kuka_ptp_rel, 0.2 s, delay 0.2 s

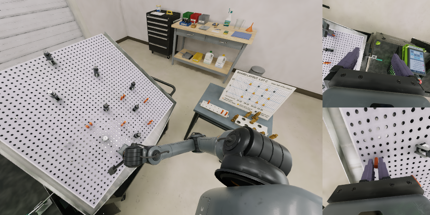R joints 11 21 -41 126 9 -98 129, 453 -107 983, 52 -2 -86, 85 -5 52, 16. L joints -11 146 40 115 -75 55 149, 383 261 1338, 0 0 -100, 0 100 0, 94. Torso joints 484. Base. Head -60 52. Camera 198 -65 1610, 31 -53 -79, -86 -51 0

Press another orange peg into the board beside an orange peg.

R: PTP_REL {A1 0.20, A2 0.15, A3 -0.16, A4 1.07, A5 -0.01, A6 -1.12, A7 0.22}
R: GRIP(24.4)
